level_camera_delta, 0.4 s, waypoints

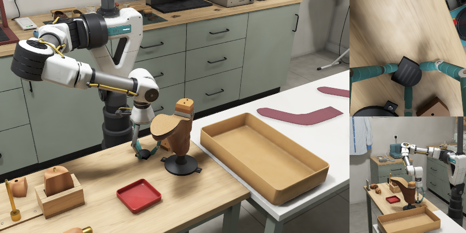R -103 850 1163, 0 100 0, 43 0 90, 44, tips 0 -27 198, 25 16 199, -25 16 199. Camera 862, 1 51 86, 100 -1 0

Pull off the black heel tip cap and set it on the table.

R500493500500500500513t500489500i509505500m491504500
